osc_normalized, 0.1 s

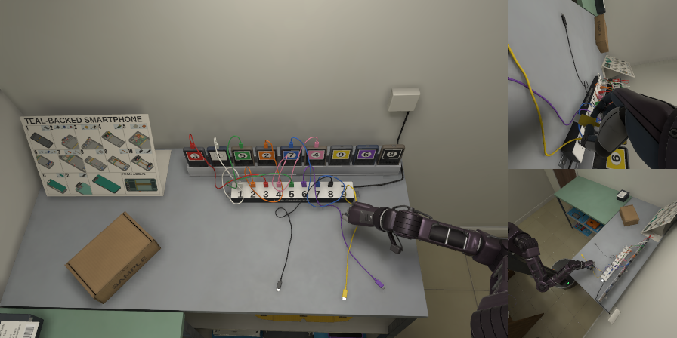R 238 -560 98, -1 -58 -82, 99 -14 9, 6, tips 15 26 90, 15 50 92, 6 38 52, -8 36 47, -18 35 43. Base. Camera 478 -51 1240, 4 -52 -85, -99 7 -8

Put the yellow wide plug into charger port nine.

[-0.024, -0.169, -0.019, -0.135, 0.014, -0.001, 1.00, 0.000, 0.000, 0.000, 0.000, 0.000, 0.000, 0.000, 0.000, 0.000, 0.000, 0.000, 0.000, 0.000, 0.000, 0.000, 0.000, 0.000, 0.000]
